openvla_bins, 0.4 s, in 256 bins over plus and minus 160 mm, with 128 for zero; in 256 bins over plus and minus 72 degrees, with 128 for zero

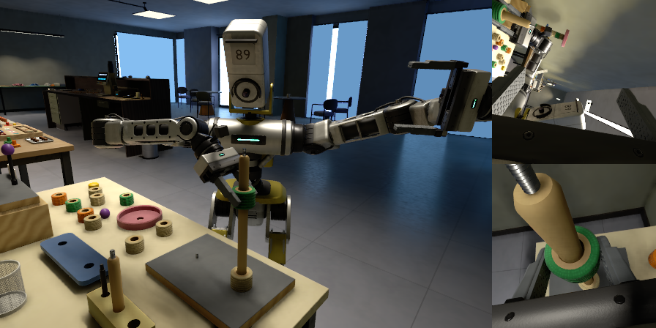R -6 74 689, 60 76 -26, -60 21 -77, 54. L 315 -128 584, -99 -7 10, 3 -91 -41, 110. Base. Camera 533, 2 -96 -28

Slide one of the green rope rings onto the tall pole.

126 201 149 128 128 128 101 128 128 128 128 128 128 255 128 128 128
